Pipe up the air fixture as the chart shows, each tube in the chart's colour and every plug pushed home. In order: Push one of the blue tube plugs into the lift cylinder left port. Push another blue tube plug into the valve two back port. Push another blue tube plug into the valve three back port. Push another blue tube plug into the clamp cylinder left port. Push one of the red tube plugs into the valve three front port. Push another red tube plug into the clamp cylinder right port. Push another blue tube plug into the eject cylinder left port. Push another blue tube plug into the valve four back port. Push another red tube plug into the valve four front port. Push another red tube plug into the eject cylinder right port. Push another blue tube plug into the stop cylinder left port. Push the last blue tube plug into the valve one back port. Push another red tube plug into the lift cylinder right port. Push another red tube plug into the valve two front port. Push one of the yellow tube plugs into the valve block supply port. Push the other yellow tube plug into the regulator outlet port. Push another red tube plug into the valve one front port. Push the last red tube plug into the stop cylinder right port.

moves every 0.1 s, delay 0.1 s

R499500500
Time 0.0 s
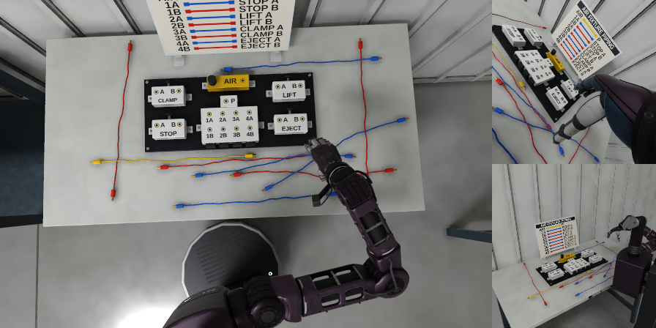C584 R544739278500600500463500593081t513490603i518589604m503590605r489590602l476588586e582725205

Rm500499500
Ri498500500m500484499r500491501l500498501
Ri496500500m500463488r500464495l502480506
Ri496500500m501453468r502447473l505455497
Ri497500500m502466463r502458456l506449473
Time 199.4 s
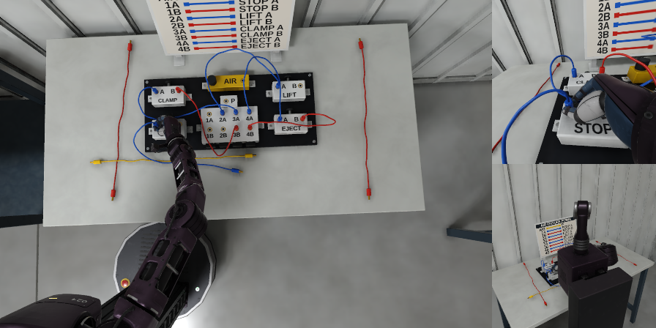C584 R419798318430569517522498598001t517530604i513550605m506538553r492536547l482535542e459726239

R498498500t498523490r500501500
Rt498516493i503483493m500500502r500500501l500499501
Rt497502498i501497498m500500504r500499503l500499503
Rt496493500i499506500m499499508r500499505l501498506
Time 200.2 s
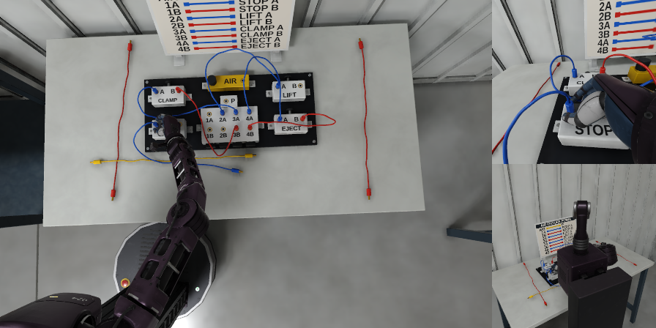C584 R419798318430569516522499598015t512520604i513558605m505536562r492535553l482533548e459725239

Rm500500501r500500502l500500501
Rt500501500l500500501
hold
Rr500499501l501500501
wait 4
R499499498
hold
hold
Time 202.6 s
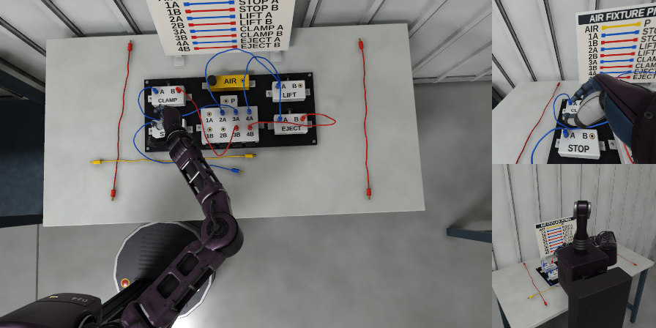C584 R428759316430569517522499598014t512521604i513558605m505536562r492534555l482533550e482702232

hold
R499499499
hold
B501504504
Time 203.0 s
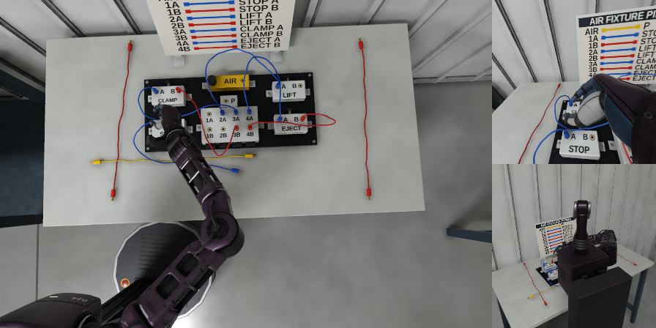C584 R428759316430569516522499598014t512521604i513558605m505536562r492534555l482533550e482702232

B503517515
B504532529
B505542539
B506542538
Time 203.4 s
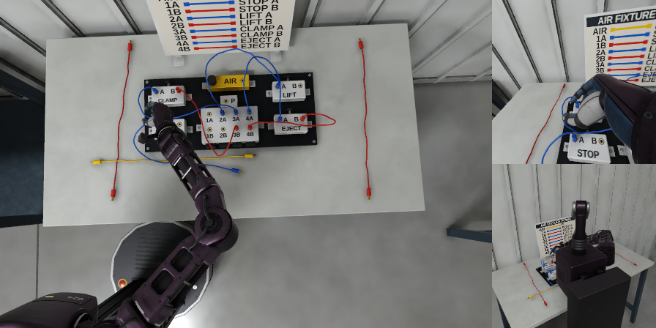C584 R412759319429569512516499599014t512521604i513558605m505536562r492534555l482533550e466702241

B505533529
B503516514
hold
hold
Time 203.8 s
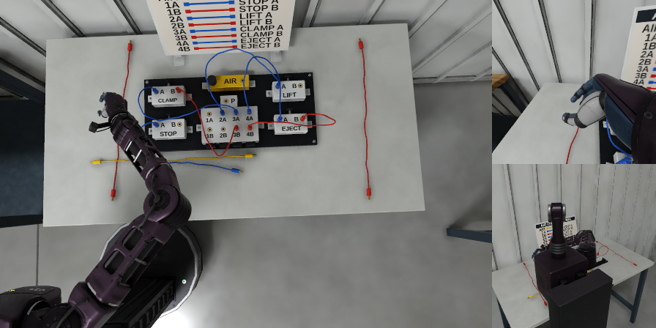C584 R387759324429570507510499600014t512521604i513558605m505536562r492534555l482533550e454702247

hold
hold
hold
hold
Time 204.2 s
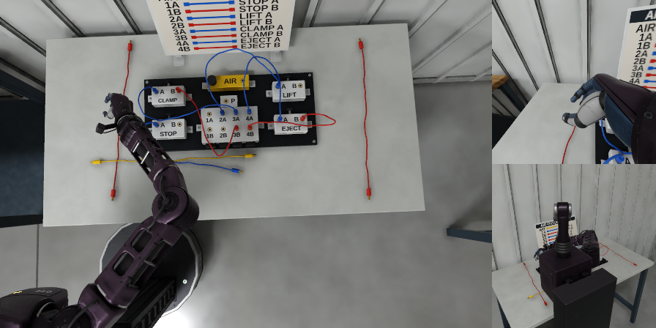C584 R390759323428569508510499600014t512521604i513558605m505536562r492534555l482533550e454702247

hold
hold
hold
hold
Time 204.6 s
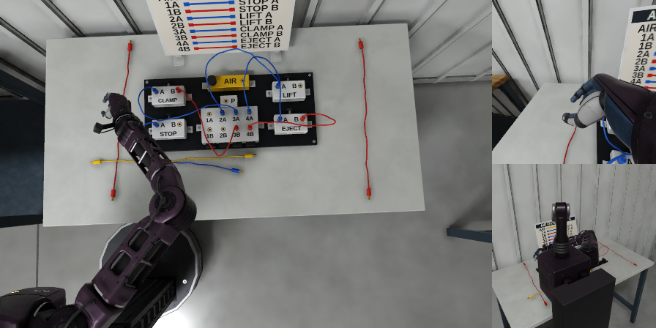C584 R390759323428569508510499600014t512521604i513558605m505536562r492534555l482533550e454702247

hold
R508500494500500496500
R520500489499501491500
R535501481498501484500
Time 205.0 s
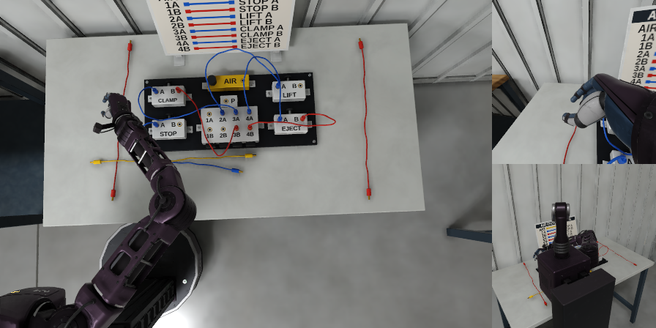C584 R392759323431572508510499600014t512521604i513558605m505536562r492534555l482533550e457701245

R545502476497501478500
R552503472496501474500
R556503470496501473500e523479478
R558504469495501472500
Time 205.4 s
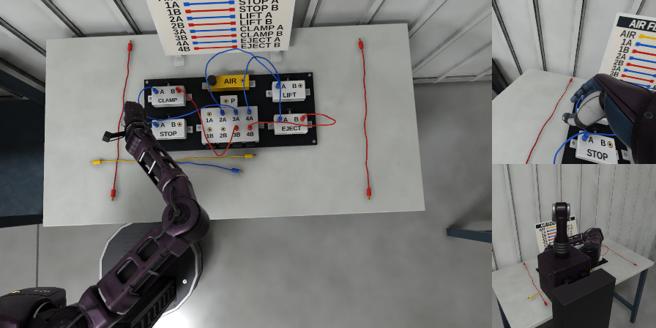C584 R410761314453588506512500599014t512521604i513558605m505536562r492534555l482533550e466695237

R557504470495501472500
R557505470495501472500
R557505470496501472500
R558506470496502471500
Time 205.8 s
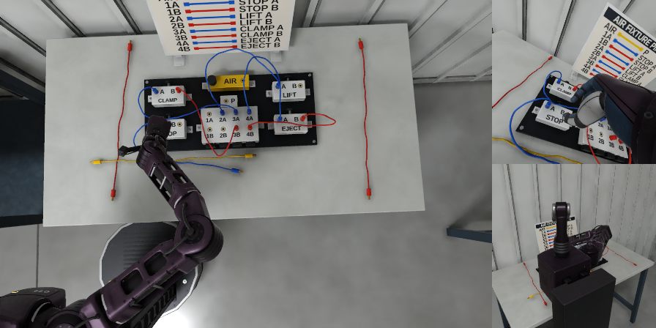C584 R433763303487599501513501599014t512521604i513558605m505536562r492534555l482533550e473691228

R558507469495502471500
R557507470495502472500
R557510471495501472500
R554520473496501472500
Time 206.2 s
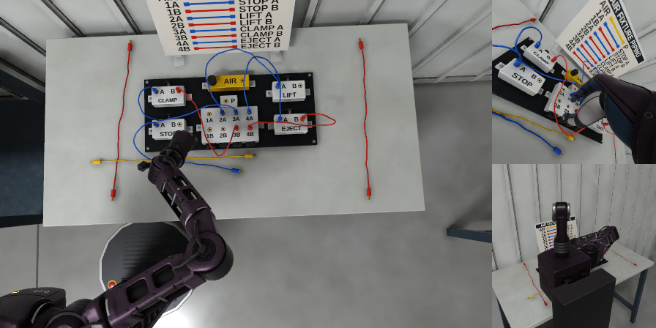C584 R456765291523597495516501599014t512521604i513558605m505536562r492534555l482533550e478692219

R549532475496501471500
R536547481496502472500e490526516
R525559487496502473500
R516563492497501479500
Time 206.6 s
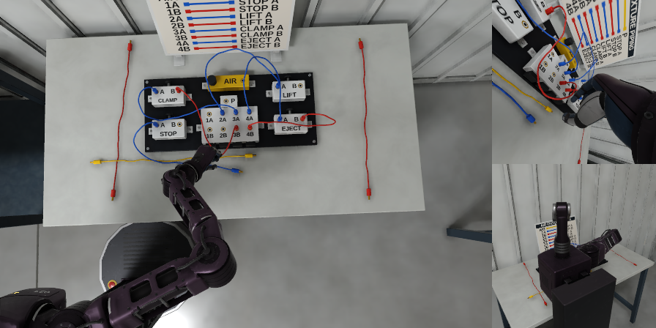C584 R475778282556582489518500598014t512521604i513558605m505536562r492534555l482533550e475700223

R512559495498500486500
R509546496
R506532497500500498500e489525504
R503517498
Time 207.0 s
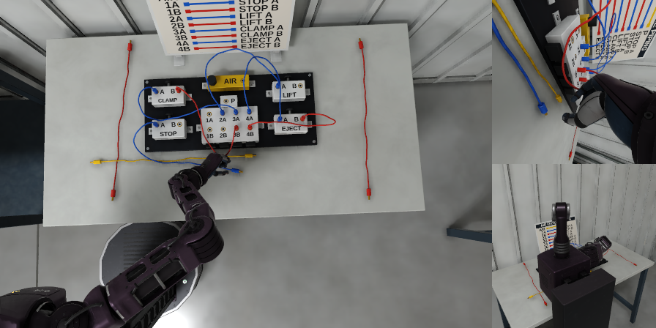C584 R481798280569571487519500598014t512521604i513558605m505536562r492534555l482533550e468712229

hold
hold
R498500500
hold
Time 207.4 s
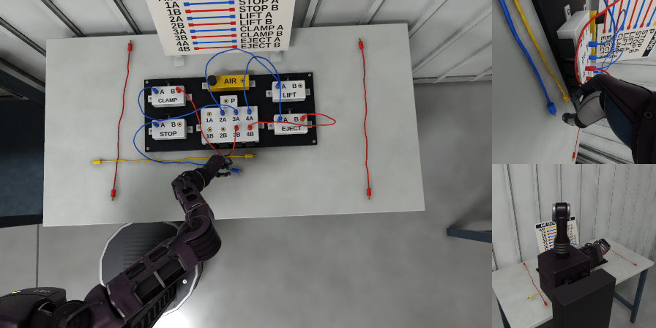C584 R481801280569571487519500598014t512521604i513558605m505536562r492534555l482533550e468714229

R500503499
R502508498
R503513498499500499500
R503516498
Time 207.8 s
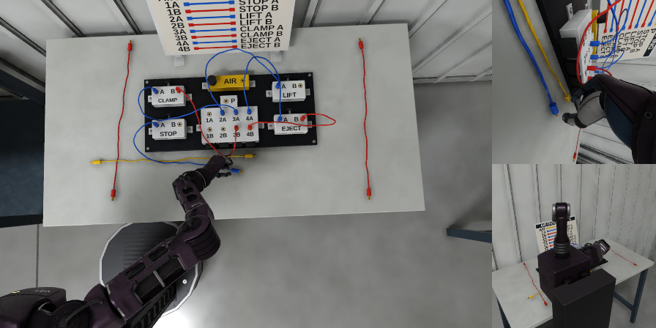C584 R482804280569571487519500598014t512521604i513558605m505536562r492534555l482533550e467716229

R504516499500501499500
R503515498500501499500
R502513498500500499500
R501510498
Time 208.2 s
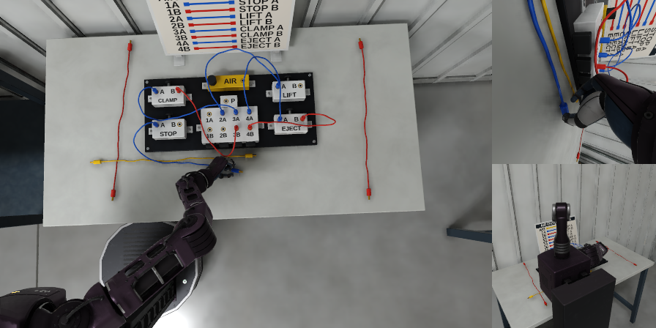C584 R483810279570570486520500598014t512521604i513558605m505536562r492534555l482533550e463721230

R501507499
hold
hold
hold
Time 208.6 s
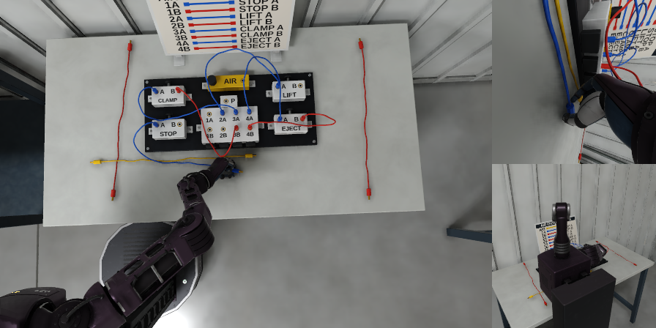C584 R484812279570570486519500598014t512521604i513558605m505536562r492534555l482533550e462722231

Rt500505500i500496500
hold
Ri500496500
Rt500504500i500496500
Rt500504500i500496500
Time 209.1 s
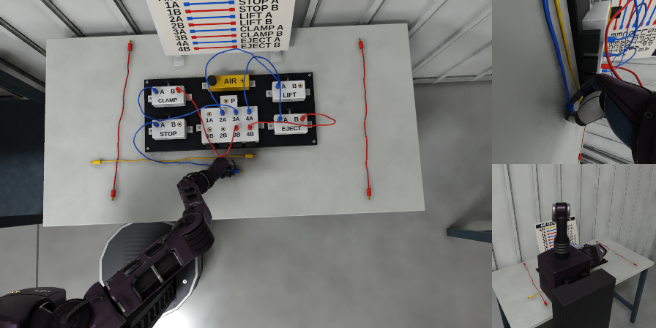C584 R484812279570570486519500598006t512526604i513554605m505536562r492534555l482533550e463722231

Rt500504500i500496500
Rt500501500
Rt501505498i501494498
Rt501511496i502489496m500500498r500500498l500500498
Rt502516494i503485494m500500497
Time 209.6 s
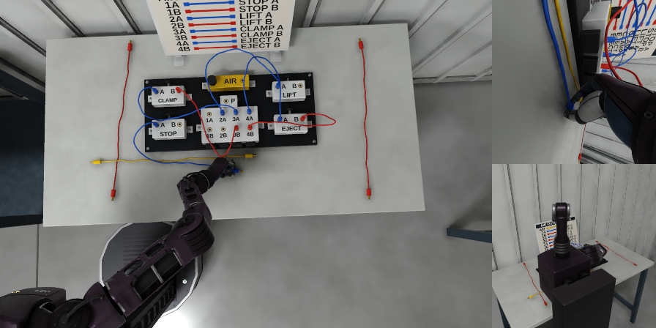C584 R484812279570570486519500598003t512528604i513551605m505536562r492534555l482533550e463722231

Rr500500497
Rm500500497l500500498
Rr500500498
Rm500500497r500500498l501501498
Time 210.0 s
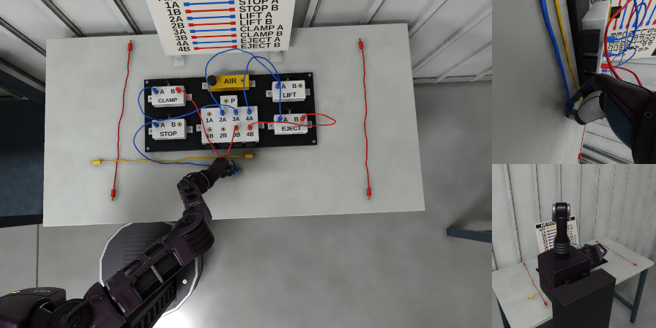C584 R484812279570570486519500598002t513529604i514550605m505537558r492533552l482533547e463722231

hold
Rm500500497r500500498l500500498
hold
Rt502515495m500500498r500500498l500500498 B501502498
B501503497
hold
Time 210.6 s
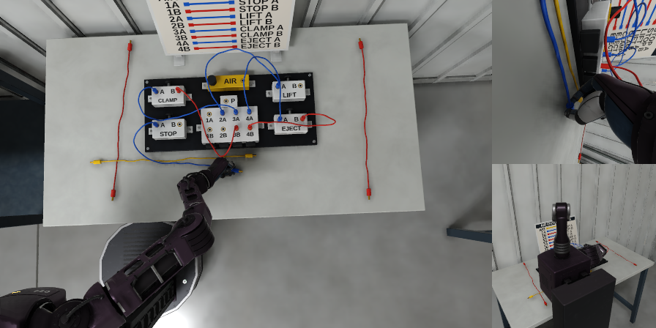C584 R484812279570570486520500598002t513529604i514551605m505537554r492533549l482534544e462722230

Rm500501499r500501499l500501499
hold
hold
R499490501504503503500t503518493i502483493r499501499
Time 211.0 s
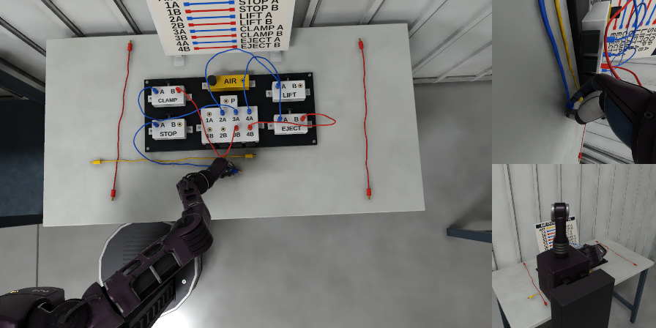C584 R484812279570570486520500598002t513529604i514551605m505538553r492534548l482535543e462722230

R499478502508507507500t503522490i503478490
R499460505515513513500t504523490r500501500
R499449505519516517500i504477490r500501500
R499440507523519519500t503523490i504477489
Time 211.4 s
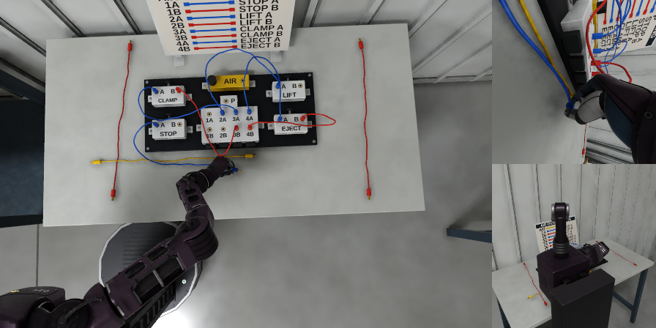C584 R483803280560579488531490595002t513530604i514550605m505538553r492535547l482535543e470714225

R498437507524521521500e525467472
R498437508525521521500e521469472
R496438510525521521500e516473476
R492444520525521521500
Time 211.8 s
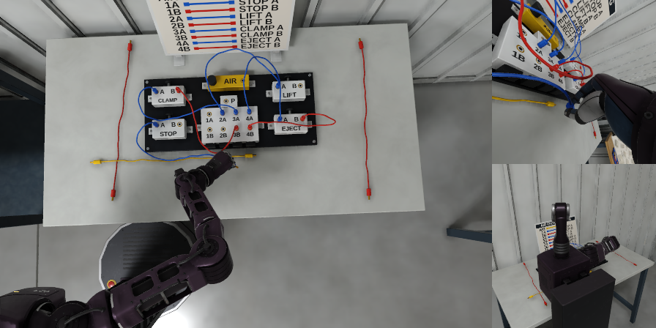C584 R482780283535593503559475577002t513530604i513550605m505538553r492536547l482535543e478702214

R488454530525521522500
R483469543525521522500
R479484550525521521500
R477496554524521521500
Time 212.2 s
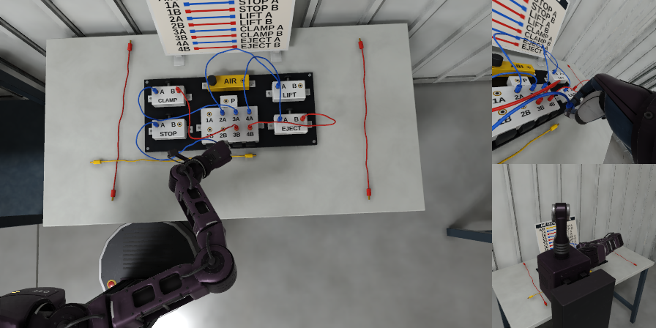C584 R477764297512595528584475548002t513530604i513550605m505538553r492536547l482535543e477701218

R476502555525521521500
R477509552525520521500
R478517548524520520500e467524536
R483527536519516515500
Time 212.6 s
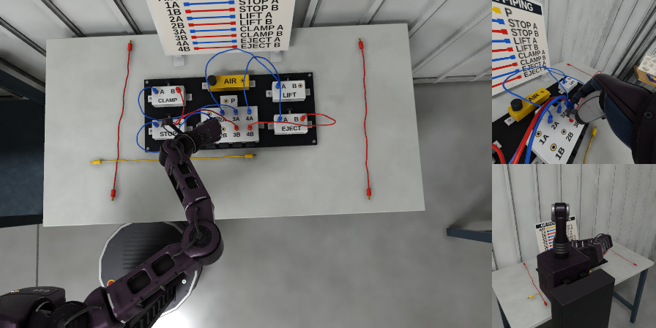C584 R468766318499583556598490517002t512530604i513550605m505538553r492536547l482535543e466709232

R488534523513510510500
R494537509507505504500
R498535501e483527503
R499529498e487524499
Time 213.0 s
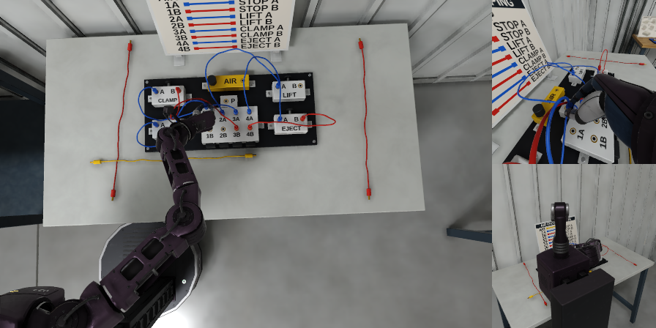C584 R464778327497573568600501503002t512530604i513550605m505538553r492536547l482535543e457718238

R499523498e489521498
R499519499e490516499
R499517499500500500500e490514499
R499516499e490513499
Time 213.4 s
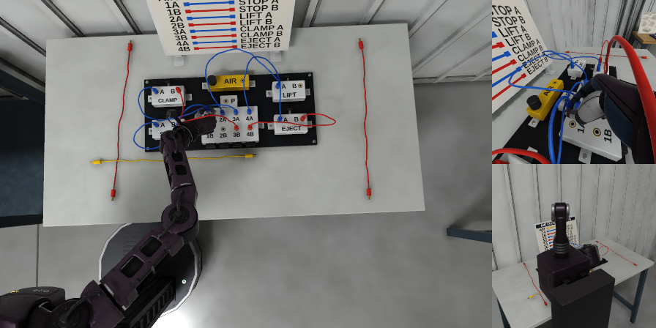C584 R464787327497573569600501503002t512530604i513550605m505538553r492536547l482535543e453725238

R499515498e491512499
R499510498
hold
hold
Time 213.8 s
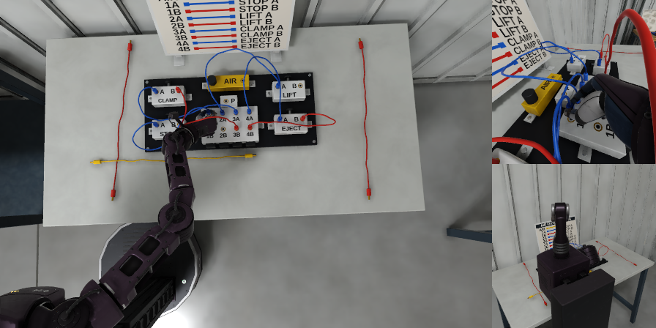C584 R464792327497573569600501503002t512530604i513550605m505538553r492536547l482535543e450729238

hold
R499500500501500500500
R499501500502500499500
R498502500e496507498
R499503500e495508497
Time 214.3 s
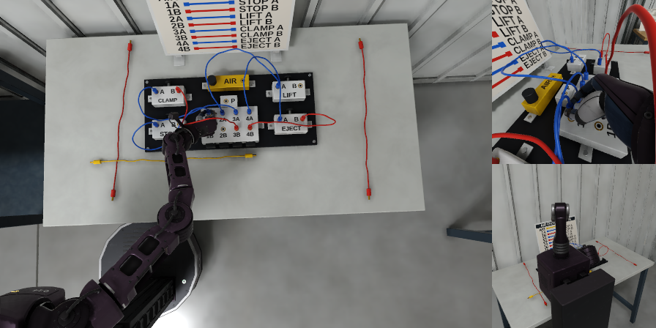C584 R464793327497572570600500503002t512530604i513550605m505538553r492536547l482535543e450730237

R499504499501500500500e495508497
R499505499e495507498
R499503499
hold
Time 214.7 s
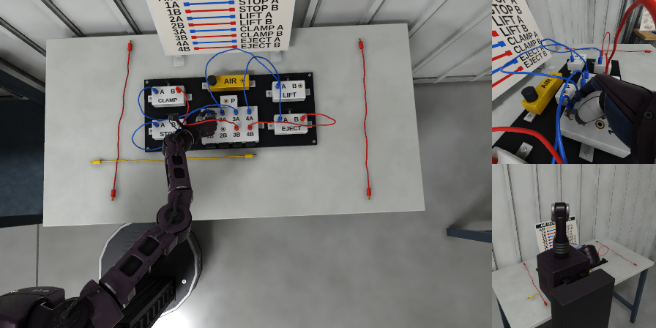C584 R464794327497571570600500503002t512530604i513550605m505538553r492536547l482535543e448732237

R499500499
hold
hold
R499502499
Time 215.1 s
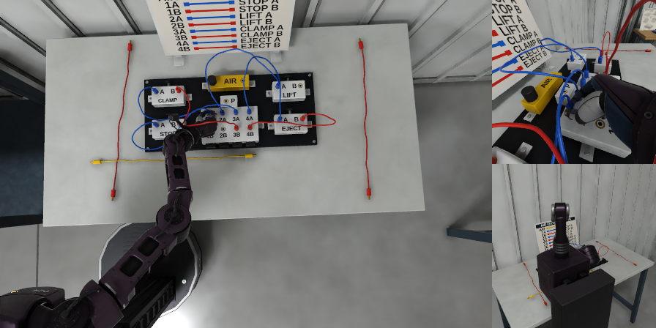C584 R464795327497571570600500503002t513530604i513550605m505538553r492536547l482535543e448732237

R499504499
R499505499
R499506500
R499506500
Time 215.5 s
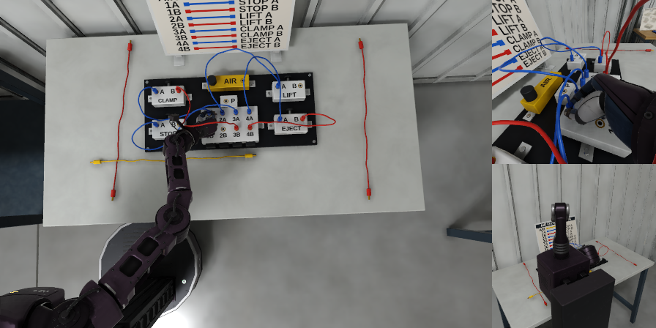C584 R464795327498571571600500503002t513530604i513550605m505538553r492536547l482535543e447733237

R499505500
R498505500
R498505500t501524489
R498506500
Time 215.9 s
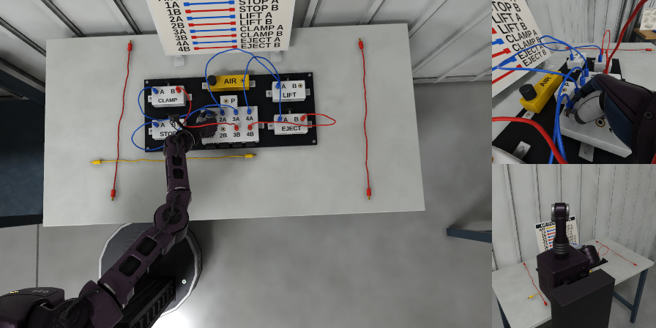C584 R464796327498571571600500503002t514529604i513550605m505538553r492536547l482535543e446734237

R498508500e493507499
R498509500
R497511500
R497512500
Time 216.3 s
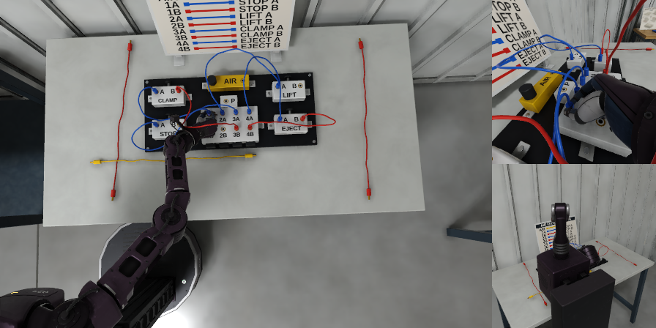C584 R464797327498570571600500503001t515530604i513550605m505538553r492536547l482535543e444735237

R497512500
R498511500
R498511501t498523490i504476489
R498510501t500523490
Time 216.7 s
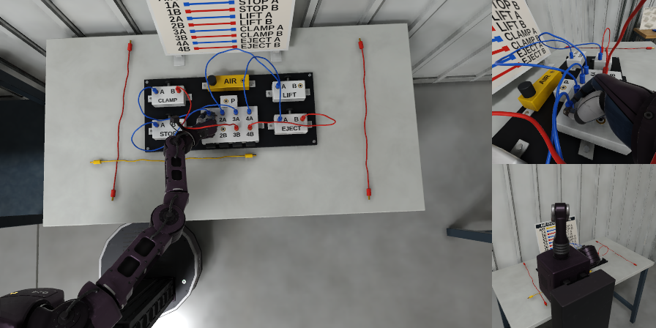C584 R464799327498570571600500503001t516530604i513550605m505538553r492536547l482535543e443736237

hold
hold
hold
R498504502
R499500502
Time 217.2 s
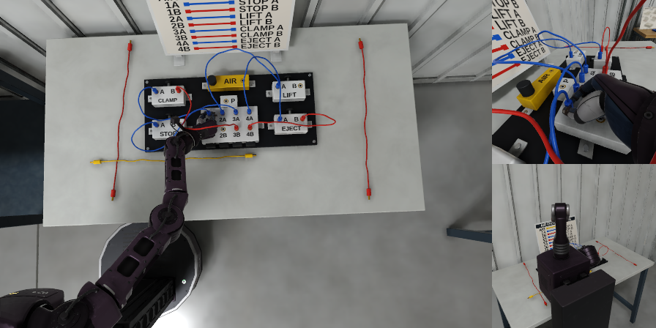C584 R464799327498570571600500503001t517530604i515550605m505538553r492536547l482535543e443736237

R499498502
R499498502t499518493i501482493
R499498501t500507498i500494498
Rt501499500i501501500
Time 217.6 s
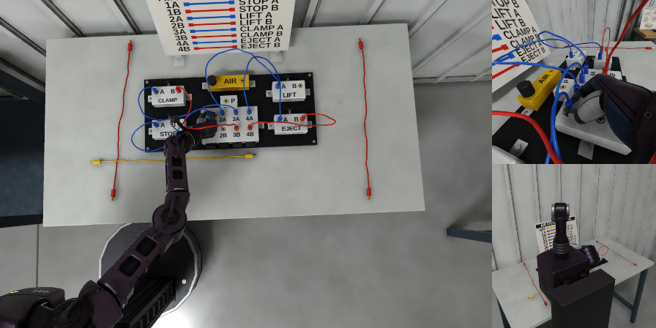C584 R464799327498571570600500503002t515529604i513550605m505538553r492536547l482535543e444736237

Rt502497500i502503500
Rt502496500i502505500
Rt499493500i500506500m500499504r500500503l500500502
Rt497494500i498504500m500499506r500499503l500499502
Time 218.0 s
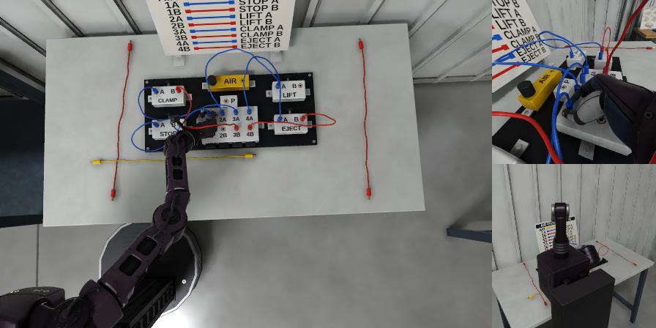C584 R464799327497571570600500503008t517525604i515555605m505538553r492536547l482535543e444735237

Rt497497500m500499506r500499506l500498505
Rt497499500m500500505r500499504l500499503
Rm500500503r500499504
Rl500500501
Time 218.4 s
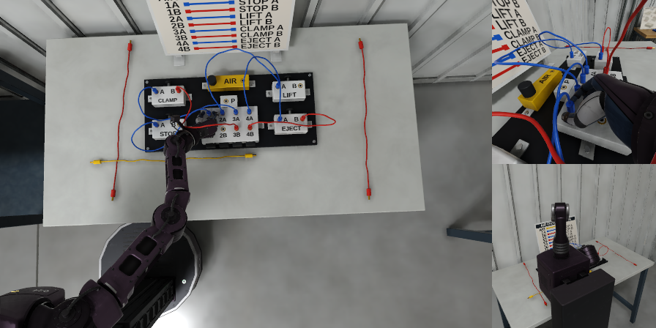C584 R464799327497571570600500503013t513521604i513558605m505536561r492534553l482533547e444735237

Rm500500501l500500501
Rr500500501l500500501
Rl501500501
Rl501500502
hold
R499496496
R499490490
R498485481
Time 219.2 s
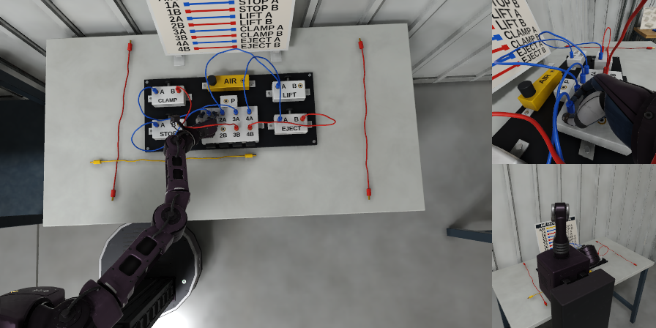C584 R464798327497571570600500503014t513521604i513558605m505536562r492534555l482533550e447735235

R496482474e531497473
R493482467e530497470
R490481462e529499466
R488482459e525501464
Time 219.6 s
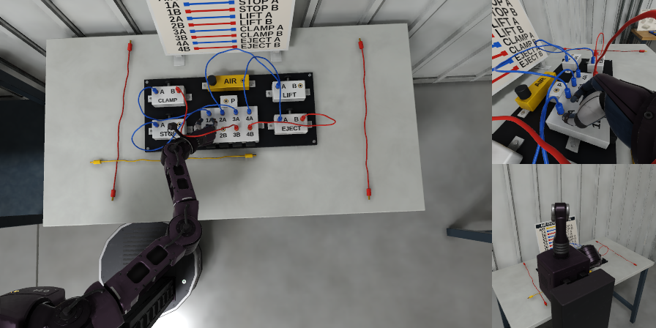C584 R462792316498571570600500503014t513521604i513558605m505536562r492534555l482533550e458734224

R487484457e521504463
R486486456e516506462
R484488455e511508461
R482489453e507511459
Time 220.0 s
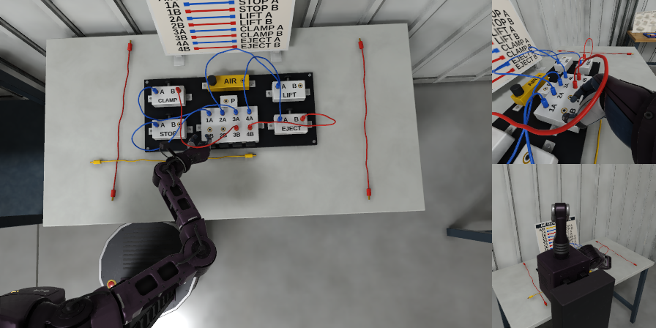C584 R458786300497571570600500503014t513521604i513558605m505536562r492534555l482533550e465736210

R481490452e501515455
R480492452500499500500e484532443
R481493451e467543433
R485494455500501499500e462539437
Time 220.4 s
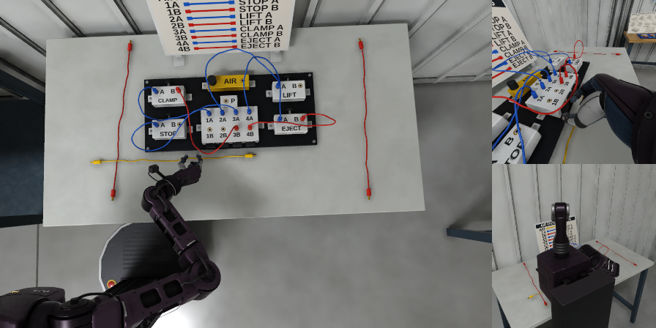C584 R450782283496571570600501505014t513521604i513558605m505536562r492534555l482533550e460746190

R489494462e469525452
R492497476e480513470
R496500489
hold
